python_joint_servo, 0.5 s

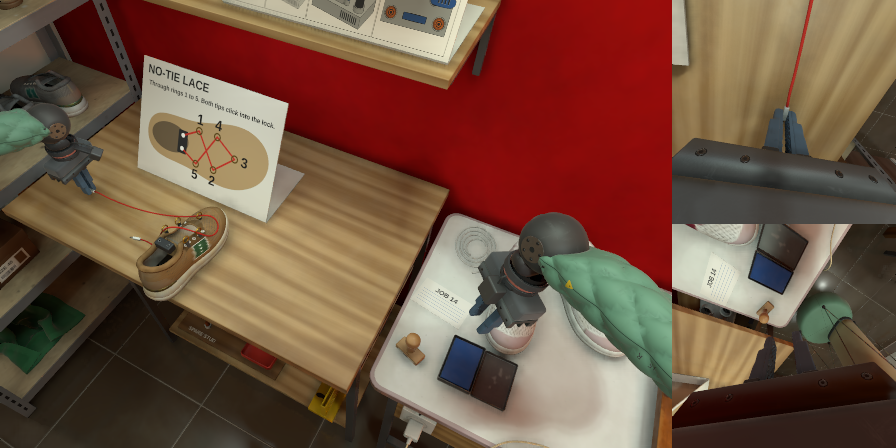R joints 106 81 -114 122 -77 78 102, 569 -431 196, -11 24 -96, -90 -44 0, 24. L joints 83 63 -102 88 88 -71 -75, 791 533 39, 0 -2 -100, -98 19 0, 6. Torso joints 665. Base. Camera 151 -287 928, 60 16 -79, 24 -97 -1
right.servo_j([1.848, 1.422, -1.982, 2.132, -1.352, 1.366, 1.772])
right.gripper.move(0.024)
left.servo_j([1.452, 1.104, -1.788, 1.542, 1.538, -1.236, -1.311])
left.gripper.move(0.006)
torso.move(0.665)
base.move(0.000, 0.000, 0.000)

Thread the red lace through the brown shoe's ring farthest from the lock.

right.servo_j([1.847, 1.421, -1.982, 2.132, -1.352, 1.365, 1.772])
left.servo_j([1.446, 1.113, -1.786, 1.501, 1.548, -1.229, -1.363])
